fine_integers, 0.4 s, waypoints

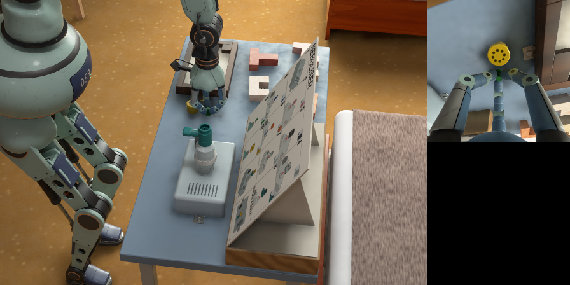R 405 4 23, -1 0 -100, 67 75 -1, 9, tips 0 -12 147, 11 6 146, -11 6 146. Base. Camera 690 -1358 1237, -14 71 -69, 98 18 -1
40513,351,2264,-11174,-29298,53,894,0,-1189,14660,1098,619,14641,-1123,638,14632,0,0,0

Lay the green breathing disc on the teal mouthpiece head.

40624,5,5140,-11176,-29300,52,0,0,94,14019,-461,-217,13681,444,-195,13667,2,0,0
